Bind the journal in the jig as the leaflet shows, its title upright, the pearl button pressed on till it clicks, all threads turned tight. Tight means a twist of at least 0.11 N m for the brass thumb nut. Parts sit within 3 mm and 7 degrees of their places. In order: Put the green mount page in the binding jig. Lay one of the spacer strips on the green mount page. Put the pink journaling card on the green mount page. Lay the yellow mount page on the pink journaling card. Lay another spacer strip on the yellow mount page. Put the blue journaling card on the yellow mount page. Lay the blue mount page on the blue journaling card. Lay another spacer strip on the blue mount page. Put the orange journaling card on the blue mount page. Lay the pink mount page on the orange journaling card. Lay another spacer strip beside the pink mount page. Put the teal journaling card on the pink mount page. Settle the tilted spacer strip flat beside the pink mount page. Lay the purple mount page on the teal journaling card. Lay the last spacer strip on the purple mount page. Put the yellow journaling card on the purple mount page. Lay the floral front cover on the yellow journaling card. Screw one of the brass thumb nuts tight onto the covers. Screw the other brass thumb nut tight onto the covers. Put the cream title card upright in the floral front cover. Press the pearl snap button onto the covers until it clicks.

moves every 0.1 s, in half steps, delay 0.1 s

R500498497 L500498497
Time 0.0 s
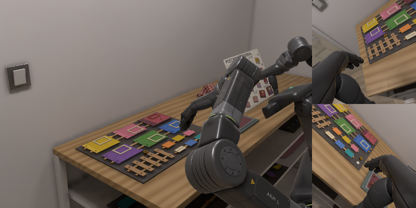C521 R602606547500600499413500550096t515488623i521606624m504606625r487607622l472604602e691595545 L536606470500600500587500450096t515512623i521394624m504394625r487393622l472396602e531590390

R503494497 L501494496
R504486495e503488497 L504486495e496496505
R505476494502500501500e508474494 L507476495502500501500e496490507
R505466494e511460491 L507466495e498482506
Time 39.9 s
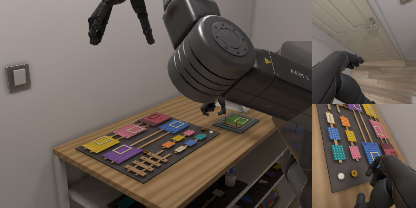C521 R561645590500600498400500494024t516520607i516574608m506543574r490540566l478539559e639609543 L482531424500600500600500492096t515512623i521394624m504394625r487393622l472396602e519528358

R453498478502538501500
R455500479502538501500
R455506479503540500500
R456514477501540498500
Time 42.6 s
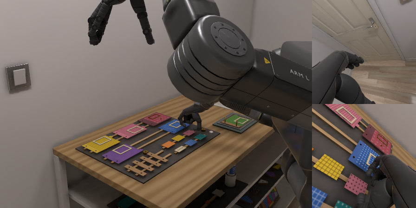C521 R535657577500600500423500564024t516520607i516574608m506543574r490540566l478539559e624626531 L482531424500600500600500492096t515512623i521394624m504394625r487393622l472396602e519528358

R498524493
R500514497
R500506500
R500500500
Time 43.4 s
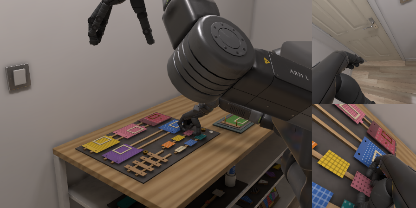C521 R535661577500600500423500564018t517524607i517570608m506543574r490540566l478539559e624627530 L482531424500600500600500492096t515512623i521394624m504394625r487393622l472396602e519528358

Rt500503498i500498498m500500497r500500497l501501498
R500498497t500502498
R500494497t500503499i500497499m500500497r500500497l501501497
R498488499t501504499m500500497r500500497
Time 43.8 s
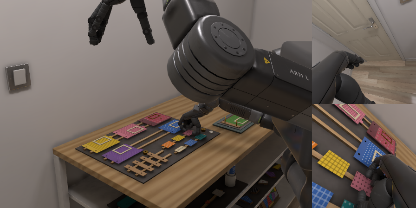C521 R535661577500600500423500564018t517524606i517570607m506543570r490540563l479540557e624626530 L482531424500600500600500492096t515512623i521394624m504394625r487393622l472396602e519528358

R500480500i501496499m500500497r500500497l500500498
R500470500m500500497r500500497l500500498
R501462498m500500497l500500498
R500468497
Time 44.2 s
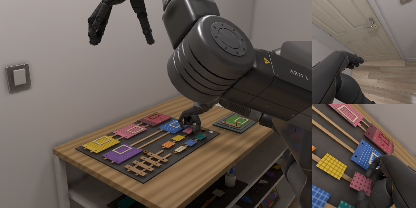C521 R535656577500600501423500564018t517524606i517570607m506543567r490540560l479540554e624625532 L482531424500600500600500492096t515512623i521394624m504394625r487393622l472396602e519528358

R500482497m500501498r500501498l500501498
hold
hold
Rr499502499
R506494502
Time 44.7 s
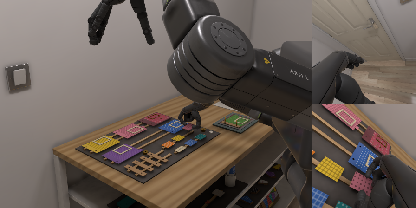C521 R535654577500600500423500564018t517524606i517570607m506544565r490541558l478541552e624625532 L482531424500600500600500492096t515512623i521394624m504394625r487393622l472396602e519528358

R519488509499500502500
R541476520
R563464531496500502500
R581460541495500503500
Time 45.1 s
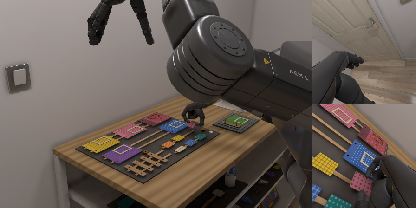C521 R545648582499600498423500564018t517524606i517570607m506544565r490543557l478541552e630622533 L482531424500600500600500492096t515512623i521394624m504394625r487393622l472396602e519528358

R592468546495500503500
R595482549496502502500
R597492550496502502500
R598498552493502502500
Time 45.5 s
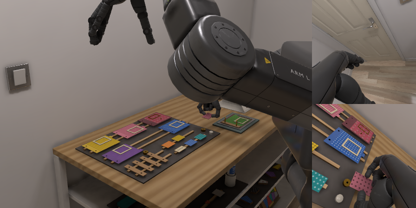C521 R562645592497600495423501564018t517524606i517570607m506544565r490543557l478541552e641617532 L482531424500600500600500492096t515512623i521394624m504394625r487393622l472396602e519528358

R598498552
R597502550496500502500
R595510549496500502500
R593520549495502503500
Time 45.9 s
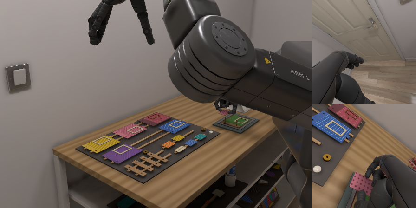C521 R583646603495600491424502565018t517524606i517570607m506544565r490543557l478541552e648613530 L482531424500600500600500492096t515512623i521394624m504394625r487393622l472396602e519528358

R591528548496502502500
R576534540496500502500
R557536529
R534534516
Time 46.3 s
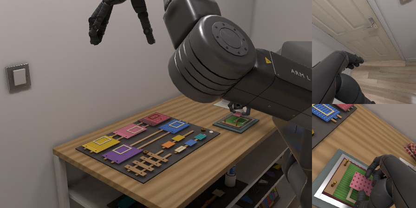C521 R600653611493599488424503565018t517524606i517570607m506544565r490543557l478541552e649611531 L482531424500600500600500492096t515512623i521394624m504394625r487393622l472396602e519528358

R513532506
R502524501
hold
hold
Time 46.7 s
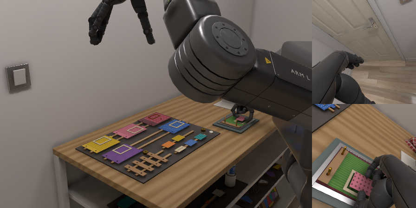C521 R602659613494599488424503565018t517524606i517570607m506544565r490543557l478541552e648612531 L482531424500600500600500492096t515512623i521394624m504394625r487393622l472396602e519528358

hold
hold
R497498497
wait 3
R497500497499502502500
R498504496499504504500
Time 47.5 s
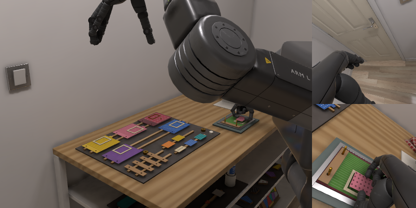C521 R601659612493599488424503565018t517524606i517570607m506544565r490543557l478541552e648612531 L482531424500600500600500492096t515512623i521394624m504394625r487393622l472396602e519528358

R500504497
hold
hold
hold
R500498497500500497500
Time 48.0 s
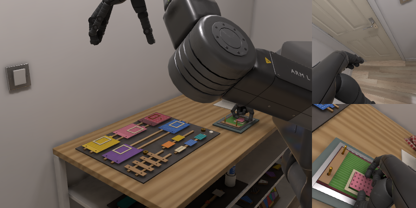C521 R601660612491599488425502566018t517524606i517570607m506544565r490543557l478541552e648613530 L482531424500600500600500492096t515512623i521394624m504394625r487393622l472396602e519528358

hold
hold
R498496499
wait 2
Rt500503499i500497499
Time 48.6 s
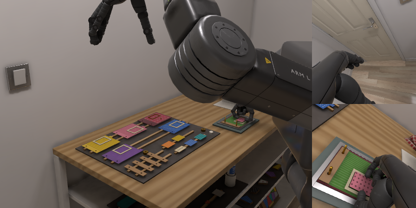C521 R602660612493599488425503566018t517524606i517570607m506544565r490543557l478541552e648612531 L482531424500600500600500492096t515512623i521394624m504394625r487393622l472396602e519528358

Rt500501500i500499500
Rt500499500i500501500
Rt500498500i500502500
Rt500497500i500503500
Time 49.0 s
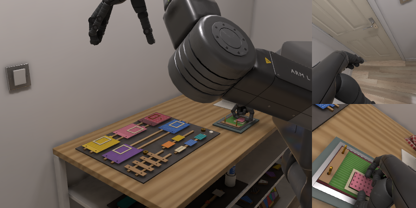C521 R602660612493599488425503566020t517523606i517571607m506544565r490543557l478541552e648612531 L482531424500600500600500492096t515512623i521394624m504394625r487393622l472396602e519528358

Rt499495500i499505500m500500502r500500502l500500502
Rm500499505r500498504l500500503
Rm500499507r500500504l500499503
R498496499m500500506r500499506l500500503
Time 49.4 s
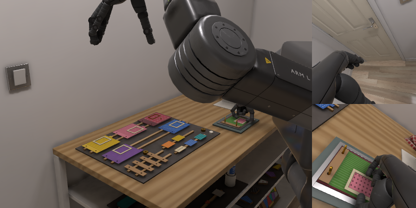C521 R602660612493599488425503566026t516518606i516575607m506543571r490542561l478540556e648612531 L482531424500600500600500492096t515512623i521394624m504394625r487393622l472396602e519528358

R498486499m500500504r500499505l500500502
R498474499
R497454497m500500501l501500501
R497442497
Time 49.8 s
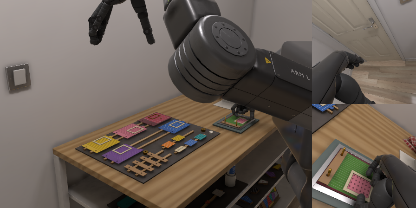C521 R602655612492599488425503566026t516518606i516576607m506543574r490540566l478540557e649611531 L482531424500600500600500492096t515512623i521394624m504394625r487393622l472396602e519528358

R498448499l501500501 L497500497
R498464499
R498480499l500499501
hold
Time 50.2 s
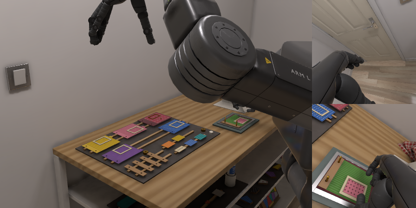C521 R602647612493599488425503566027t516518606i516576607m506544574r490540566l479540558e651608532 L482531424500600500600500492096t515512623i521394624m504394625r487393622l472396602e519528358

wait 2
Rt501499504i500503506m500500505l501500501
Rt501491513i501513515m499502521
Rt501481517i503523516m498522542
Rt497474511i504521509m500555543
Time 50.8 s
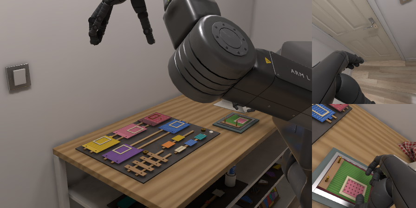C521 R602647612493599488425503566046t517509620i517591623m505547599r490540566l479539560e651608532 L482531424500600500600500492096t515512623i521394624m504394625r487393622l472396602e519528358

Rt499480504i506514502m501553527
Rt499489499i505506500m502535508
Rt500496499i503503500m501516500
hold
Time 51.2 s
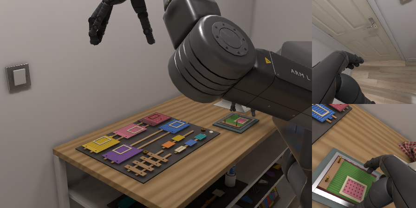C521 R602647612493599488425503566096t516489623i523605624m506602626r490540566l479539560e651608532 L482531424500600500600500492096t515512623i521394624m504394625r487393622l472396602e519528358

hold
hold
Rm500501500
R493496496
R478496492
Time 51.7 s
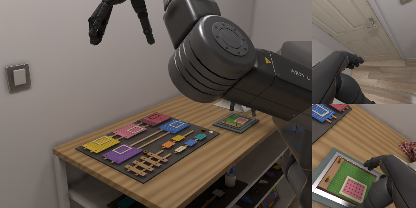C521 R602647612493599488425503566096t515488623i523606624m506606626r490540566l479539560e651608532 L482531424500600500600500492096t515512623i521394624m504394625r487393622l472396602e519528358

R456494483501498498500
R429490472503498500500
R407488464503500500500
R395492459503500500500
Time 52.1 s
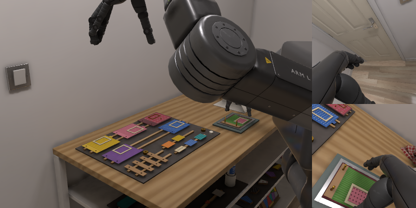C521 R591646608493599489425502566096t515488623i523606624m506606626r490540566l479539560e649611532 L482531424500600500600500492096t515512623i521394624m504394625r487393622l472396602e519528358

R394494457504500498500
R394494457
R394496457503498500500
R394498457503498500500
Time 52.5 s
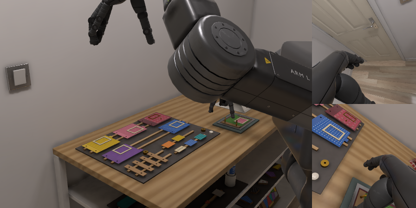C521 R566645598494599491424502565096t515488623i523606624m506606626r490540566l479539560e642614535 L482531424500600500600500492096t515512623i521394624m504394625r487393622l472396602e519528358

R394498457
R395496459503500500500
R394496457
R394498457503500500500
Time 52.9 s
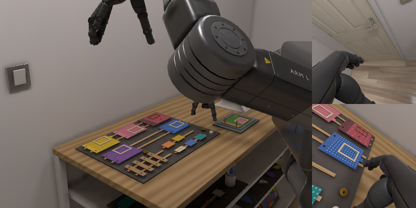C521 R547645591495600493424501565096t515488623i523606624m506606626r490540566l479539560e631617540 L482531424500600500600500492096t515512623i521394624m504394625r487393622l472396602e519528358

R394498457503498500500
R395496459503498500500
R394496457503500500500
R394498457503500500500
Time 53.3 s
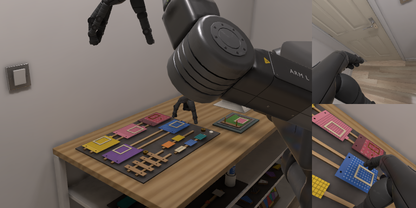C521 R525645582495600494424500565096t515488623i523606624m506606626r490540566l479539560e615619545 L482531424500600500600500492096t515512623i521394624m504394625r487393622l472396602e519528358

R395498456503500500500
R397496457503498500500
R397496457504498501500
R397496457
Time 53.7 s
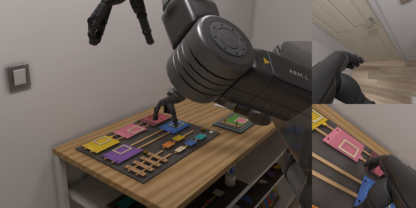C521 R503645574496600496423500564096t515488623i523606624m506606626r490540566l479539560e595620545 L482531424500600500600500492096t515512623i521394624m504394625r487393622l472396602e519528358

R397498457503500500500
R397496457503500500500
R398498456503500500500
R398498456504500501500
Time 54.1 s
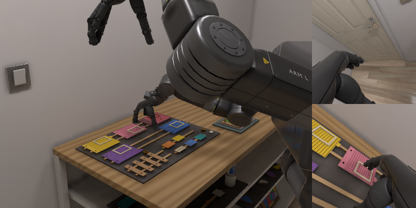C521 R478645564497600498423499564096t515488623i523606624m506606626r490540566l479539560e573618539 L481531424500600500600500492096t515512623i521394624m504394625r487393622l472396602e519528358

R399500457504498501500
R397504457
R398512459503500500500
R404520458503500500500
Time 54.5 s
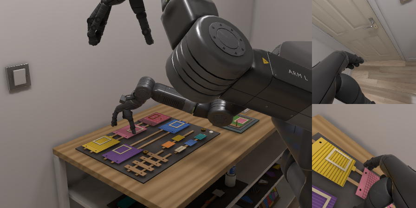C521 R459646557498600500423498564096t515488623i523606624m506606626r490540566l479539560e553612530 L481531424500600500600500492096t515512623i521394624m504394625r487393622l472396602e519528358

R418522463
R440518471503500503500
R465512482
R488506492
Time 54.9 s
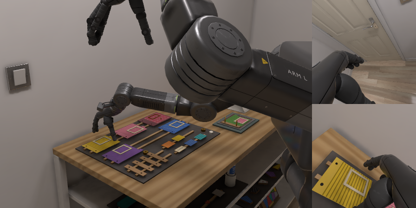C521 R443651550498600502423497564096t515488623i523606624m506606626r490540566l479539560e541604522 L481531424500600500600500492096t515512623i521394624m504394625r487393622l472396602e519528358

hold
hold
hold
hold
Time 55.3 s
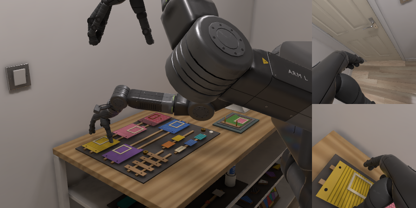C521 R442651550497600502423497564096t515488623i523606624m506606626r490540566l479539560e540604522 L482531424500600500600500492096t515512623i521394624m504394625r487393622l472396602e519528358

hold
R506498500
hold
hold
hold
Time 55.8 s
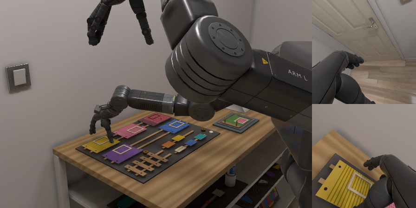C521 R442651550497600502423497564096t515488623i523606624m506606626r490540566l479539560e541605522 L481531424500600500600500492096t515512623i521394624m504394625r487393622l472396602e519528358

hold
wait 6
R503506497
R502514494500498500500
R504524493
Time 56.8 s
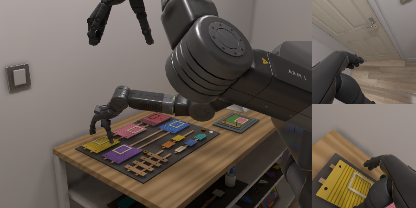C521 R442654549497600502422497563096t515488623i523606624m506606626r490540566l479539560e541605521 L481531424500600500600500492096t515512623i521394624m504394625r487393622l472396602e519528358

R504526495
R503524497
R501518498
R501508498
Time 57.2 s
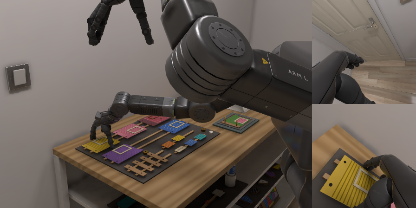C521 R442659549497600502422497563096t515488623i523606624m506606626r490540566l479539560e541606520 L481531424500600500600500492096t515512623i521394624m504394625r487393622l472396602e519528358

hold
hold
Rt500510501i500491501m500494499
Rm500489499
Rt500509501m500489500
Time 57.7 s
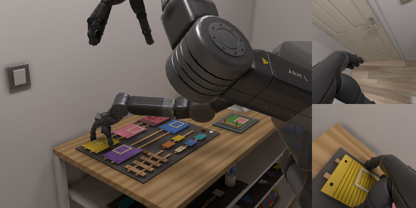C521 R442659549498600502422497563093t515492623i523599625m506600625r490540566l479539560e541605520 L482531424500600500600500492096t515512623i521394624m504394625r487393622l472396602e519528358

Rt500503501i500500501
Rt500508502i500496501m500497501
Rt500511502i500494501r500500497l500500497
hold
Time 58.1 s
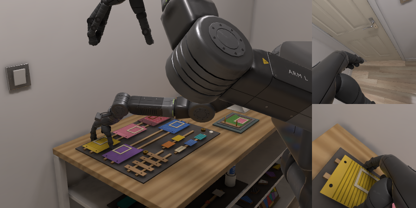C521 R442659549498600502422497563092t515492624i524598625m506599625r490540564l479540558e541605520 L481531424500600500600500492096t515512623i521394624m504394625r487393622l472396602e519528358

Rm500497500r500500497
R503498500r500500497l501500498
R501496498
Rm500496500r500500497l500501498
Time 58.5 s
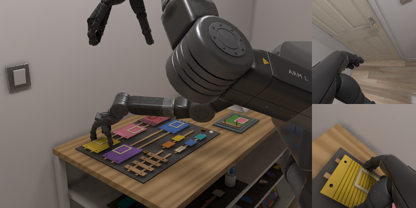C521 R442659549498600502422497563091t515493624i524599625m506599625r490540561l479540556e541605520 L481531424500600500600500492096t515512623i521394624m504394625r487393622l472396602e519528358

R501494498
R503490500
R503482500r500501499l500500499
R503474500
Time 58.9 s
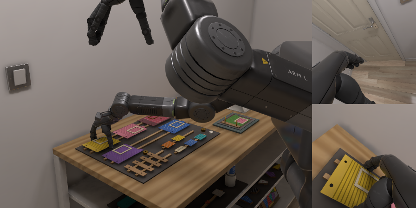C521 R442657549498600502422497563091t515493624i524599625m506599625r490540559l478541554e541606521 L481531424500600500600500492096t515512623i521394624m504394625r487393622l472396602e519528358

R501466498
R501470498
R501482498
hold
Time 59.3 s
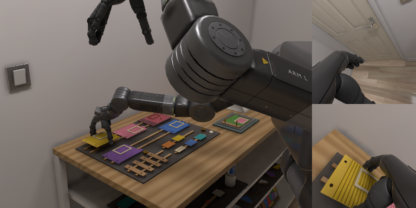C521 R442652549497600502422497563091t515493624i524599625m506599625r490541559l478540553e541605521 L481531424500600500600500492096t515512623i521394624m504394625r487393622l472396602e519528358

hold
R516492503
R533484511
R560474523
